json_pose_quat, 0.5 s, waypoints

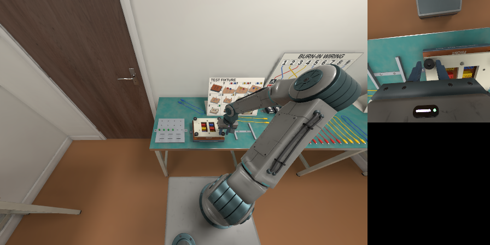R 460 -124 890, 0 -1 -100, 2 100 -1, 36. Base. Camera 0 149 1572, 63 -1 -78, -1 -100 0
{"arm": {"position": [0.460, -0.124, 0.890], "rotation": [0.001, 0.008, 1.000, -0.004], "gripper": 0.036}, "base": [0.000, 0.000, 0.000]}

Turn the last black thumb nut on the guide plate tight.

{"arm": {"rotation": [0.000, 0.003, 1.000, -0.002], "gripper": 0.015}}
